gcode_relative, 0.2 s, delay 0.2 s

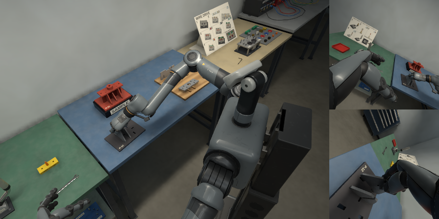R 642 49 65, 47 -8 -88, 26 96 5, 0, tips 17 40 124, 24 54 125, 6 55 124, -14 43 56. L 459 484 307, 12 -85 -50, -98 -19 9, 96, tips 17 13 122, 29 -106 123, 6 -107 125, -18 -107 121. Base. Camera 49 585 954, 34 -62 -70, -90 -44 -4

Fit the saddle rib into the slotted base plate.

T1 G91 G1 X0.6 Y-0.1 Z-4.6
